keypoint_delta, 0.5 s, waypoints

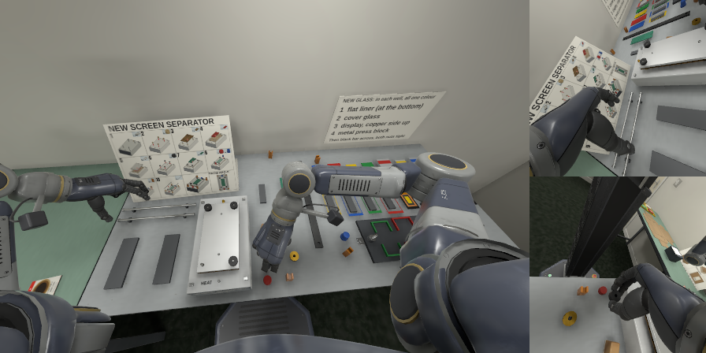R 30 508 125, 1 100 0, -48 0 -88, 16, tips 16 32 124, 24 64 126, 6 61 125, -10 42 56, -22 42 51. L -393 450 247, 0 100 0, -69 0 -72, 86, tips 15 4 125, 23 -97 126, 7 -97 125, -10 -40 66, -22 -39 60. Base. Head -6 52. Camera 623, 0 78 62, 100 0 0

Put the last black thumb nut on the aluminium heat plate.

R378472489486501490512500510t502517495i499491498m500491497r500501499l500500500 L500500500503499501495500496t500500500i500500500m500501500r500500500l500500500 B501500500
